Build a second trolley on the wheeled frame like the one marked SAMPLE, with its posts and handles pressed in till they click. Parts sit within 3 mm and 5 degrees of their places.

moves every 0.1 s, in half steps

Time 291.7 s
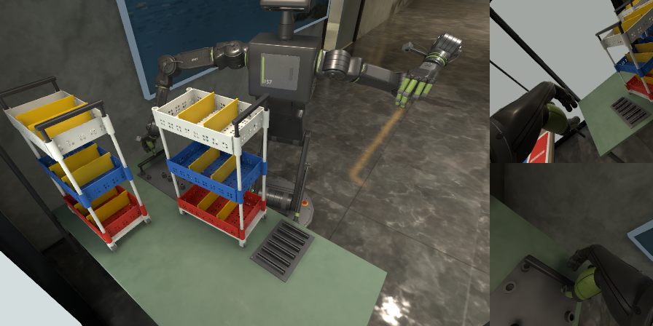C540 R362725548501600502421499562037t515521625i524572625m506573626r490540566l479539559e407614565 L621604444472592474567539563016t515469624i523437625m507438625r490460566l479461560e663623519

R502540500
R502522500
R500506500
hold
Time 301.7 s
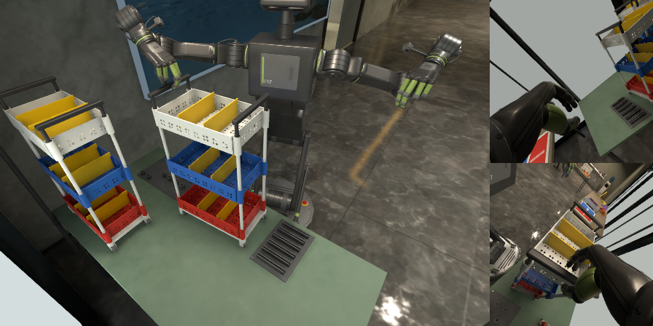C540 R429594475500600500585500447039t515520624i524574625m506574625r490541560l478541553e407586547 L620604443472592474567539563016t515469624i523437625m507438625r490460566l479461560e663623519

R496430523r500499505l501498505
R491428545m500499500l500499504
R482438574l501499503
R479456599r500500502l500500502
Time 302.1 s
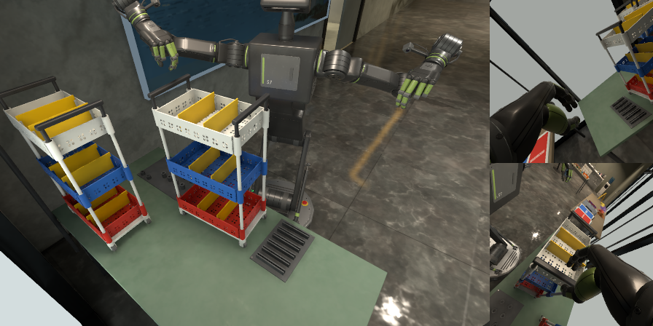C540 R427580484500600499585500447037t515521624i524573625m506573625r490540565l478539559e408581548 L621604443472592474567539563016t515469624i523437625m507438625r490460566l479461560e663623519

R482476609
R485492604r500500501
R489506588
R495512565e500514560
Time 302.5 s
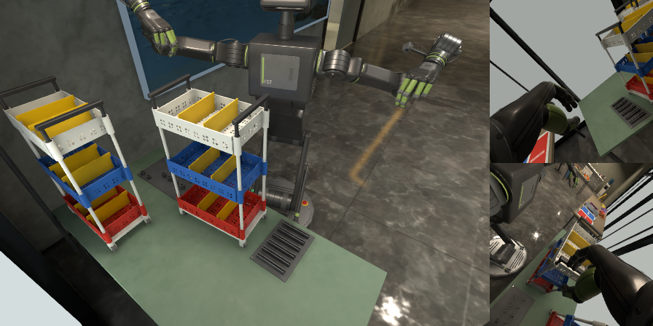C540 R424577503500600499585500447037t515521624i524573625m506573625r490540566l478539560e407585562 L621604444472592474567539563016t515469624i523437625m507438625r490460566l479461560e663623519

R498508534e502504538
Re501500512
hold
hold
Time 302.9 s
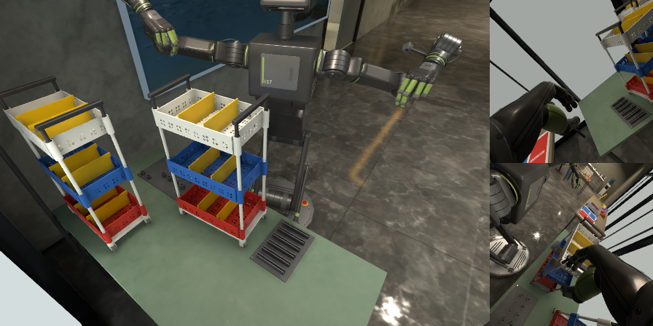C540 R423578510500600499585500447037t515521624i524573625m506573625r490540566l478539560e407586567 L621604444472592474567539563016t515469624i523437625m507438625r490460566l479461560e663623519

R500500500
hold
R500498502
hold
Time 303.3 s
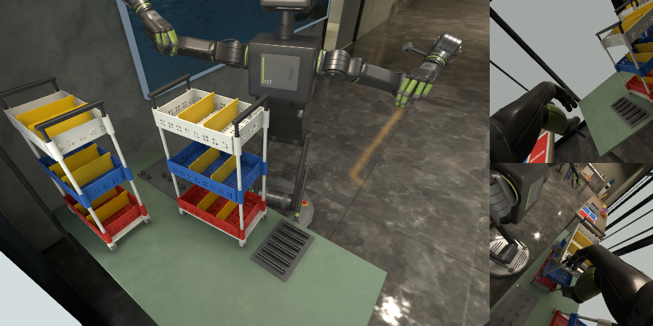C540 R423578510500600500585500447037t515521624i524573625m506573625r490540566l478539560e407586567 L621604444472592474567539563016t515469624i523437625m507438625r490460566l479461560e663623519

hold
hold
hold
hold
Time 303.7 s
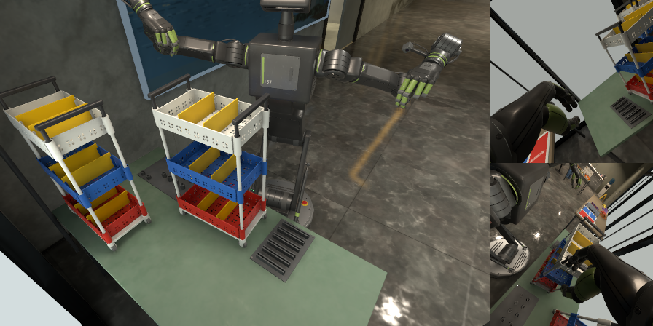C540 R423578510500600500585500447037t515521624i524573625m506573625r490540566l478539560e407586567 L621604444472592474567539563016t515469624i523437625m507438625r490460566l479461560e663623519

done
